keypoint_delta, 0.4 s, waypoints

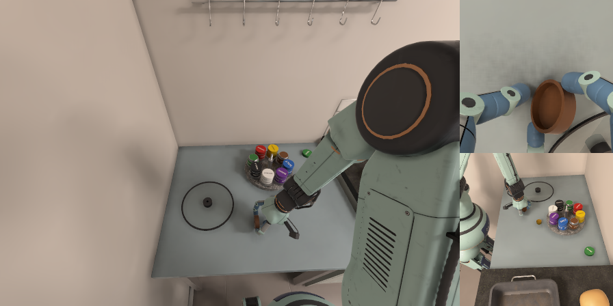R 121 663 254, -30 95 0, -95 -30 -1, 42, tips 0 -15 147, 31 17 148, -32 18 147. Base. Camera 692, 0 74 68, 100 0 0

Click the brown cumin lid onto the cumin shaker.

R469492500548494498573526498i495499499m506499499
